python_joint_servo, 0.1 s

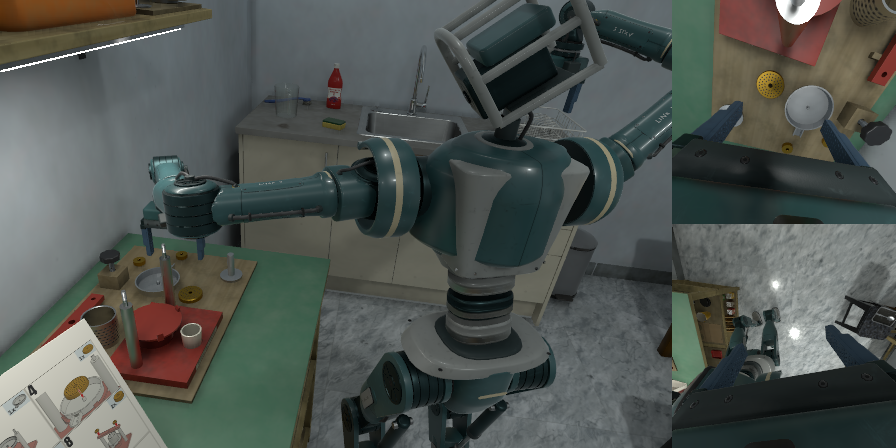R joints 7 134 28 108 -36 101 -147, 292 -297 1291, 0 0 -100, 0 -100 0, 110. L joints 101 98 -111 89 -92 80 -25, 311 603 927, -1 0 -100, 28 96 0, 110. Torso joints 427. Base. Camera -639 503 1533, 84 -26 -49, -25 -97 8
right.servo_j([0.120, 2.339, 0.481, 1.893, -0.630, 1.766, -2.566])
right.gripper.move(0.110)
left.servo_j([1.754, 1.719, -1.935, 1.561, -1.598, 1.398, -0.438])
left.gripper.move(0.110)
torso.move(0.427)
base.move(0.000, 0.000, 0.000)

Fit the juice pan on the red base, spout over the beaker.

left.servo_j([1.689, 1.589, -2.006, 1.325, -1.498, 1.262, -0.272])
